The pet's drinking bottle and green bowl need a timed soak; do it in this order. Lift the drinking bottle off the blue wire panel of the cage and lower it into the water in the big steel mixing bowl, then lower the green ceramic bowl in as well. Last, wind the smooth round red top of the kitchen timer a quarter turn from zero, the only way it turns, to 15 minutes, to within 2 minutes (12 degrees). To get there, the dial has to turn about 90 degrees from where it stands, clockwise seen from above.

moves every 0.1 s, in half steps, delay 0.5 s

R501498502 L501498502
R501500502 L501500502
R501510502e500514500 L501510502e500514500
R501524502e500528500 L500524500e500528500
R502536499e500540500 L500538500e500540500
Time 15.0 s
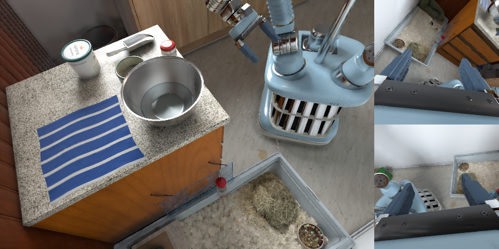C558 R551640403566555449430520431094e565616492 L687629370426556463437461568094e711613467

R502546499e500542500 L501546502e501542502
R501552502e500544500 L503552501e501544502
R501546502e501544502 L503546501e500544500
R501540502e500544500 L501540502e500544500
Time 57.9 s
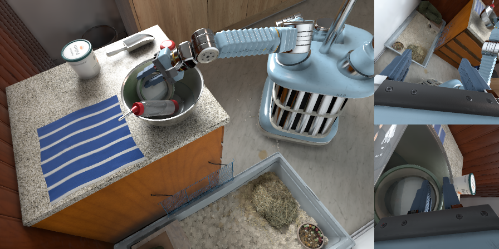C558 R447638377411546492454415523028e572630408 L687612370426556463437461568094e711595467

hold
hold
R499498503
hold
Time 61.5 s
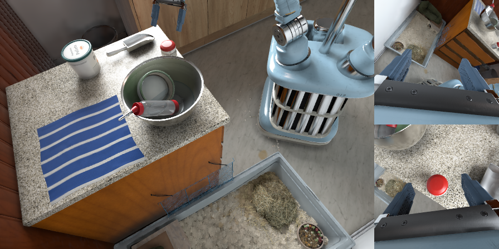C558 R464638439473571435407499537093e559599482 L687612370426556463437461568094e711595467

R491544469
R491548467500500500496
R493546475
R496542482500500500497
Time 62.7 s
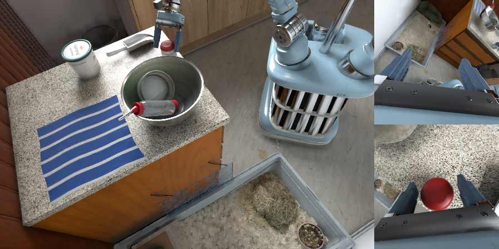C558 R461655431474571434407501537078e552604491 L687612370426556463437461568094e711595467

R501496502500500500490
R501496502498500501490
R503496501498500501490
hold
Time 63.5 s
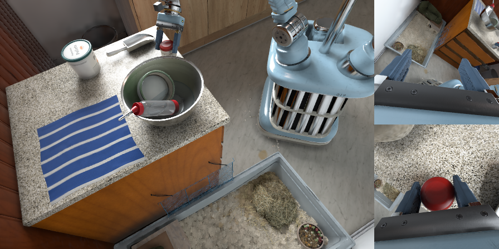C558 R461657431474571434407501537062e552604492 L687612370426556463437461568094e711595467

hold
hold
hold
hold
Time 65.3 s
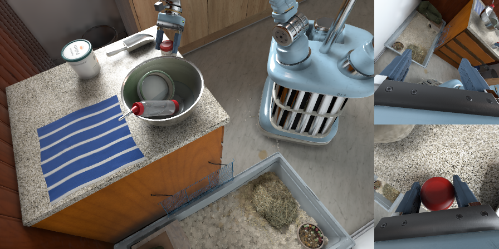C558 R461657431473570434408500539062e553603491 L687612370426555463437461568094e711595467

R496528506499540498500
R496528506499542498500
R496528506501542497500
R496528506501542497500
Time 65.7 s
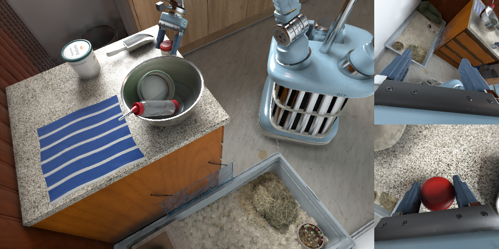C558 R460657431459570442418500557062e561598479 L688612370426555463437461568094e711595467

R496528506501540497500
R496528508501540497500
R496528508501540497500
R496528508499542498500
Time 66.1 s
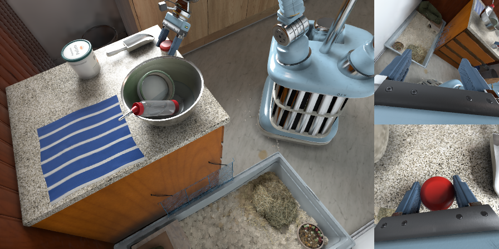C558 R459657432444570455437500578062e569596465 L688612370426555463437461568094e711595467

R497528510499542498500
R497528510501542497500
R497528510501540497500
R497528510501542497500
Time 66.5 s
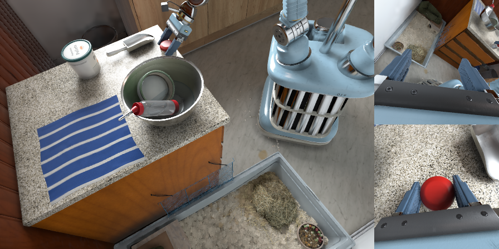C558 R459657433435570470458500591062e573597454 L687612370426555463437461568094e711595467

R498528511501542497500
R498530511502542499500
R498528511502540499500
R498530511501542497500
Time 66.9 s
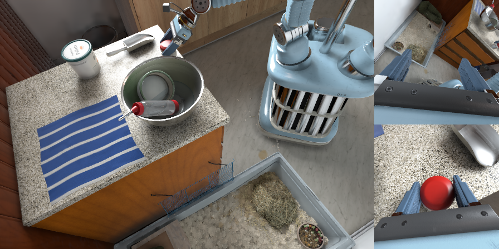C558 R458657435430570488484501599062e578603436 L687612370426555463437461568094e711595467

R498530511501544496500
R498530511501536497500
R497530510501526497500
R496530508501514497500
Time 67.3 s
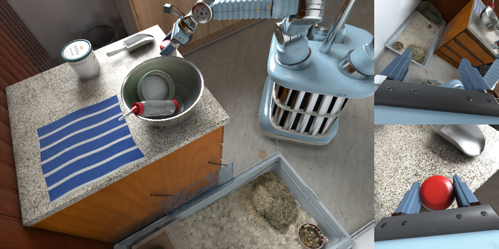C558 R458657436429570508512501599062e579615419 L687612370426555463437461568094e711595467

R496530506501508496500
hold
hold
R497500503
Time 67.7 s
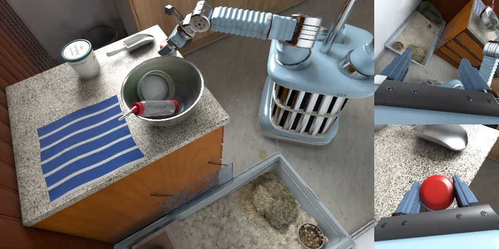C558 R459657437433569527539502592062e575629407 L687612370426555463437461568094e711595467

R496500506501504496516
hold
R503492503500500500520
R514470497
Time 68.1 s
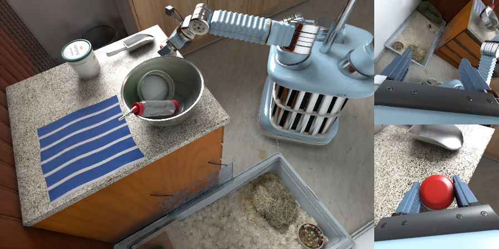C558 R459658437434569530542501591062e574631407 L687612370426555463437461568094e711595467

R524446489500500500507
R536426481501494502500
R547414477502486506500
R550416474501478508500
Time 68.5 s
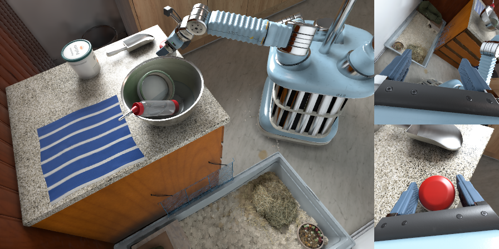C558 R458658438436570531544500590085e573631407 L687612370426556463437461568094e711595467

R546426475503476509500
R538442480503480509500
R529458486503484508500
R514476493
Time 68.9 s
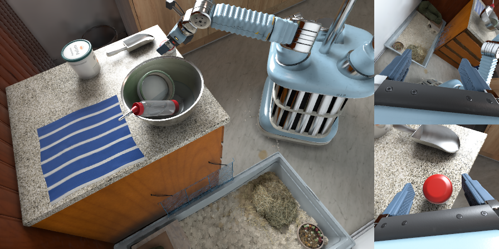C558 R462649436435570530542500591094e577628408 L687611370426556463437461568094e711595467

hold
hold
hold
hold
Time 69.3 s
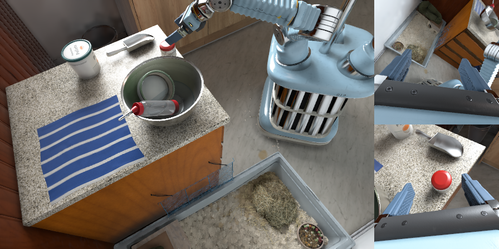C558 R472634431427565521528500596094e590621411 L687612370426556463437461568094e711595467

hold
hold
R500500500
hold
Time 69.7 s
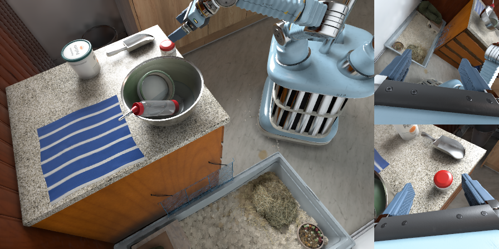C558 R473631429425564518524500597094e592620412 L687612370426556463437461568094e711595467

R499500503
hold
hold
hold
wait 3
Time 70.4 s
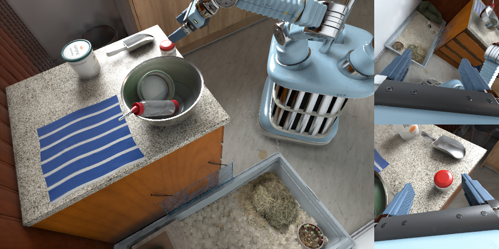C558 R473632429425564518524500597094e592620412 L687612370426556463437461568094e711595467

hold
hold
hold
hold
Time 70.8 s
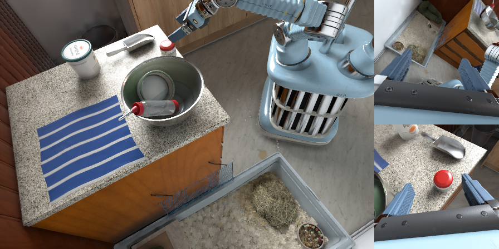C558 R473632429425564518524500597094e592620412 L687612370426556463437461568094e711595467

hold
hold
hold
hold
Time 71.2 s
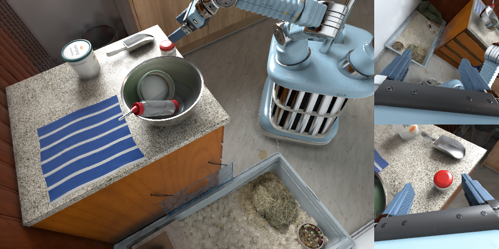C558 R473632429425564518524500597094e592620412 L687612370426556463437461568094e711595467

hold
hold
hold
hold
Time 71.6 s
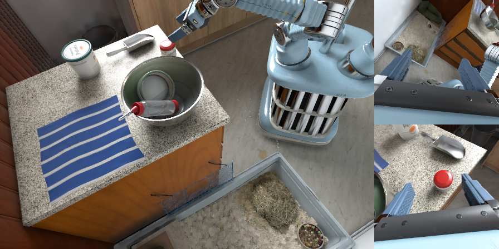C558 R473632429425564518524500597094e592620412 L687612370426556463437461568094e711595467

hold
hold
hold
hold
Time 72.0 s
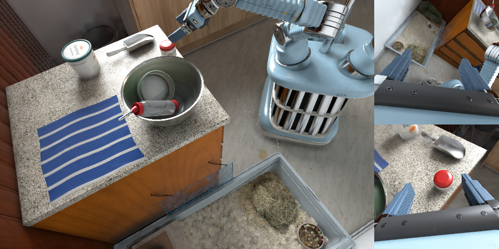C558 R473632429425564518524500597094e592620412 L687612370426556463437461568094e711595467

done
